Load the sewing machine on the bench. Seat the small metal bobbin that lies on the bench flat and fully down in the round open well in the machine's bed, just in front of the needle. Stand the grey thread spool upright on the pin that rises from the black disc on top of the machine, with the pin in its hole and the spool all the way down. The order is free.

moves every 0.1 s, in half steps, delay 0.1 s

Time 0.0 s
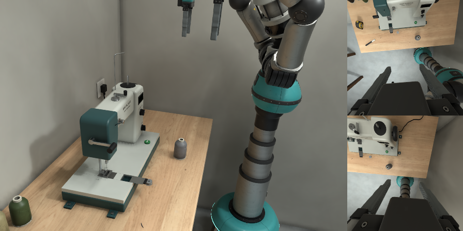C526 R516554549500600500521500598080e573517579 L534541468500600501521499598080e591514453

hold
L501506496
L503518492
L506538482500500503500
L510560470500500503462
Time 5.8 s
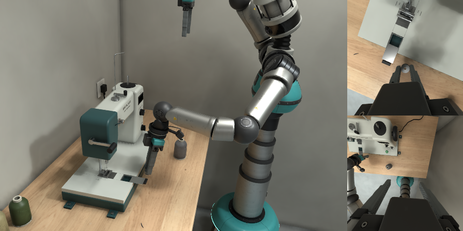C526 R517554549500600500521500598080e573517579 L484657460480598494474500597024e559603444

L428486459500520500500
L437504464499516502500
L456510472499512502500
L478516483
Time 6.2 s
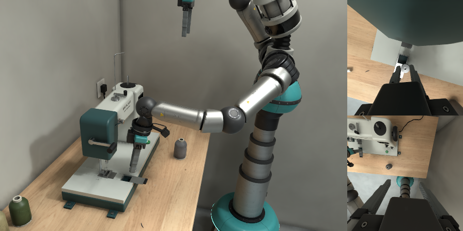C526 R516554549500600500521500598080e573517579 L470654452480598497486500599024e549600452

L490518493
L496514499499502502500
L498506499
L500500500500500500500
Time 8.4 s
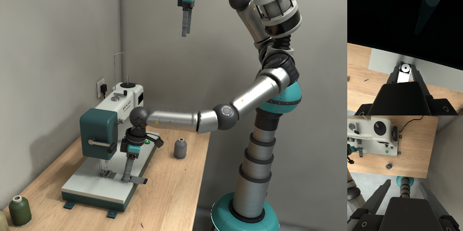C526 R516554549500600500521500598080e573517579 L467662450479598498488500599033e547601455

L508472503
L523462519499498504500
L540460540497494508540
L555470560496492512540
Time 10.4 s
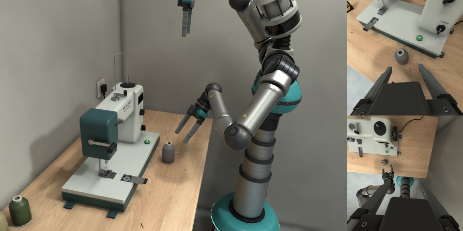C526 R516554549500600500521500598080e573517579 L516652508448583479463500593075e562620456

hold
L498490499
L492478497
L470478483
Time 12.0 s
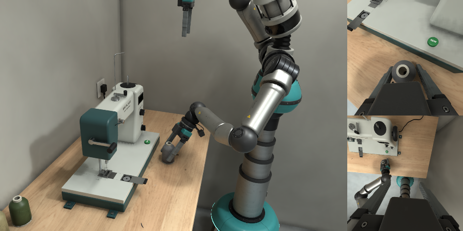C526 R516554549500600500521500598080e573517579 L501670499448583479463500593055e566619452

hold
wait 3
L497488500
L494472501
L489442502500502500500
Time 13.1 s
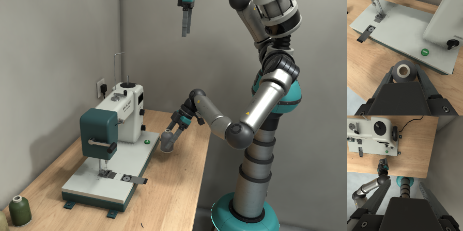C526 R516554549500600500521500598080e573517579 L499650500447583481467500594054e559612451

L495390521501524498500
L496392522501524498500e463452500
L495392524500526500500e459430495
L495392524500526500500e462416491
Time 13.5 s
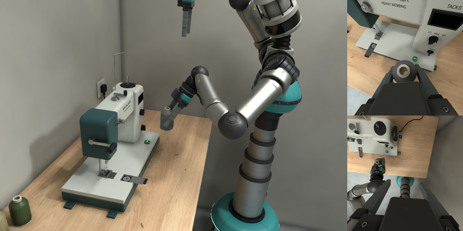C526 R516554549500600500521500598080e573517579 L498627504445583491484500599054e551601451

L495392524500526500500e468406489
L489392524500526500500e472408497
L479394525501524498500e477412501
L463404530501524498500e475426517
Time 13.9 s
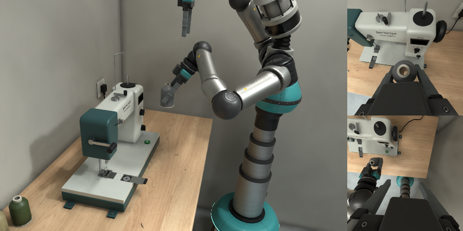C526 R516554549500600500521500598080e573517579 L496604510444583502504501600054e545581450

L445412534502522501500e472438531
Re500496503 L425430537502516501500e469450542
L414452536502512501500e468464553
Re500504497 L410472531e470478555
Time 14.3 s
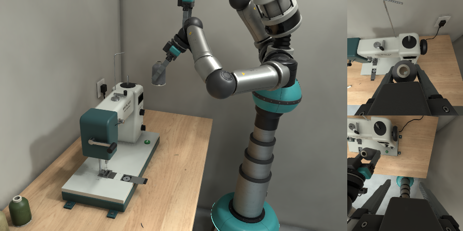C526 R517554549500600500521500598080e573518579 L483587517446584510518500598054e538570459

L415488527499502502500
L437494518
L460502510
L480502503500500503500
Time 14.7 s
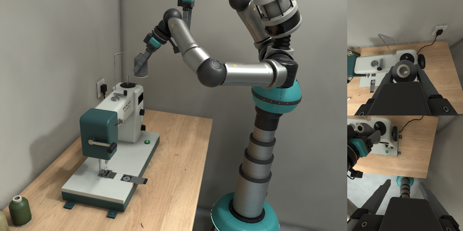C526 R516554549500600500521500598080e573517579 L468584522446584511520500598054e534568468

L494500501
hold
hold
L488502503
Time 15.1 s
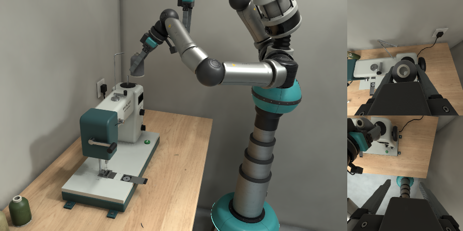C526 R516554549500600500521500598080e573517579 L466584523445583511520500598054e534568468

L474504508
L465504514
L463500513
L470498510
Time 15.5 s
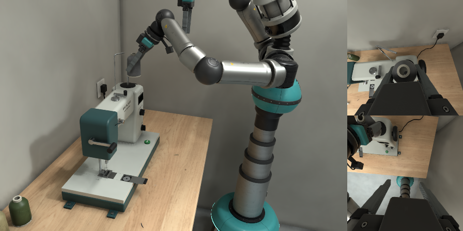C526 R516554549500600500521500598080e573517579 L461585525446583511520500598054e532567474

L480500507
L488504503
L493506502
L497508500
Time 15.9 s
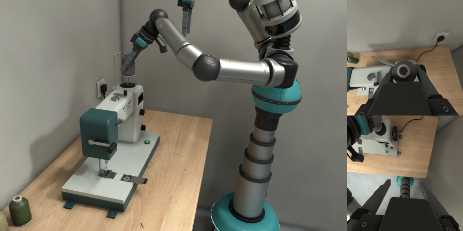C526 R516554549500600500521500598080e573517579 L456585526445583511520500598054e531567477

L500514500
L500522500
L500530500
L500532500
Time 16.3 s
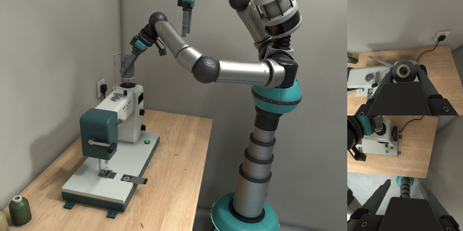C526 R516554549500600500521500598080e573517579 L456589526445583511520500598054e531570476

L502530501
L502524501
L500516500
L500510500
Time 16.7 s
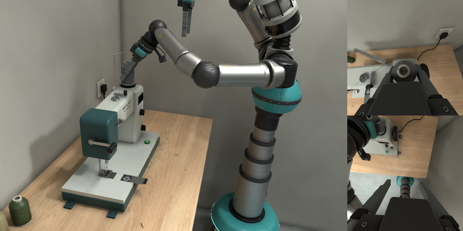C526 R516554549500600500521500598080e573517579 L456596526445583511520500598054e532573474

L500506500
hold
hold
L500502500500500500515
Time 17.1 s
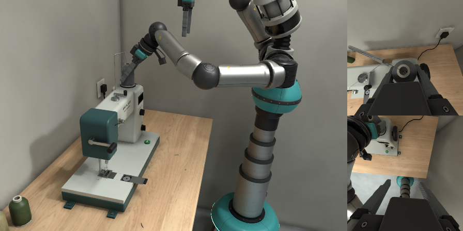C526 R516554549500600500521500598080e573517579 L456596526445583511520500598054e532573474

hold
hold
hold
L504498498
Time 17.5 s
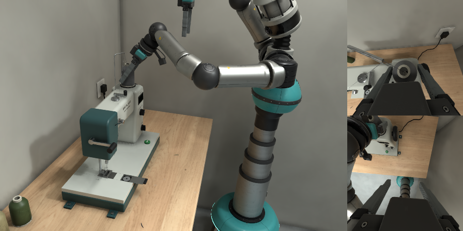C526 R516554549500600500521500598080e573517579 L456596526445583511520500598069e532574474

L512494497
L526486495
L543478492
L560470490500500500511e515486464
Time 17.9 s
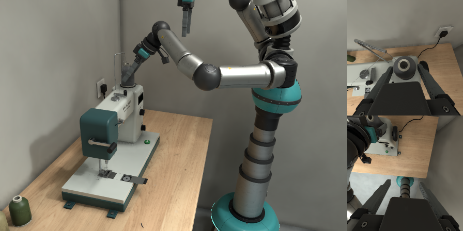C526 R516554549500600500521500598080e573517579 L462594525445583511520500598069e533573470

L574464488
L575462486
L567466487
L550474490
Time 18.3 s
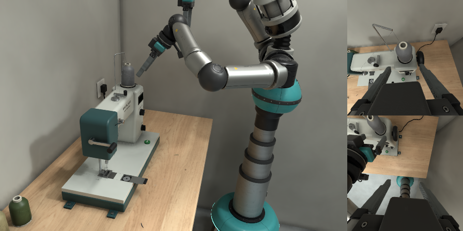C526 R516554549500600500521500598080e573517579 L477586522445582511520500598080e536570463

L534484495
L517492498
L507498498
hold
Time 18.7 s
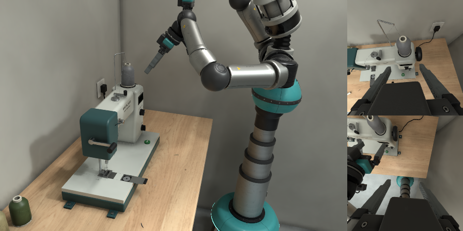C526 R516554549500600500521500598080e573517579 L482584521445583511520500598080e537570461

hold
hold
hold
hold
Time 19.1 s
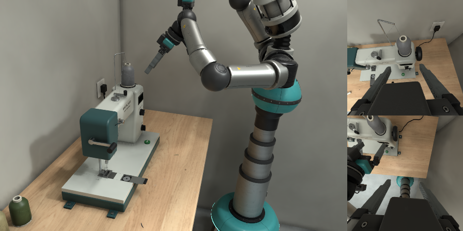C526 R516554549500600500521500598080e573517579 L482584521445583511520500598080e537570461

hold
hold
hold
hold
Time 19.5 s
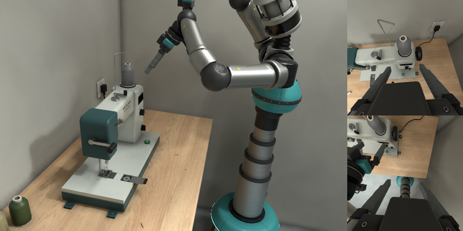C526 R516554549500600500521500598080e573517579 L482584521445583511520500598080e537570461

done
